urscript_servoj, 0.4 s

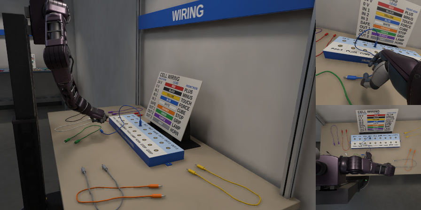R joints -11 55 -66 98 116 42 -24, 245 -209 77, 24 41 -88, 93 -34 10, 12, tips 14 22 91, 14 56 92, 6 37 62, -8 34 56, -18 33 50. Torso joints 935. Base. Camera -29 -1393 481, 45 86 -25, 89 -46 3
servoj([-0.1998, 0.9580, -1.1484, 1.7061, 2.0164, 0.7282, -0.4174])
rq_move(218)
set_thumb([0.014, 0.022, 0.091])
set_index([0.014, 0.056, 0.092])
set_middle([0.006, 0.037, 0.062])
set_ring([-0.008, 0.034, 0.056])
set_little([-0.018, 0.033, 0.050])
set_torso([0.935])
set_base([0.000, 0.000, 0.0000])

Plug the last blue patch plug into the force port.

servoj([-0.1891, 0.8812, -1.1372, 1.5633, 2.0040, 0.6595, -0.2493])
set_base([0.000, 0.000, -0.0001])
